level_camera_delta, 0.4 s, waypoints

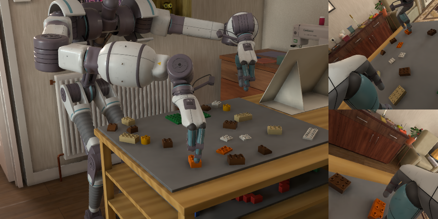R 79 493 1070, 0 100 0, 11 0 -99, 35, tips 21 20 153, 21 96 155, 9 54 93. L 305 405 1496, -1 100 0, -11 0 99, 22, tips 22 -29 153, 22 -88 154, 8 -54 93. Base. Camera 546, -1 32 95, 100 2 0

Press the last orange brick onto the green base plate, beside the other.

R500515500500500500499t500500500i500500500m500501500 L500500500500500500501t500500500i500500500m500500500
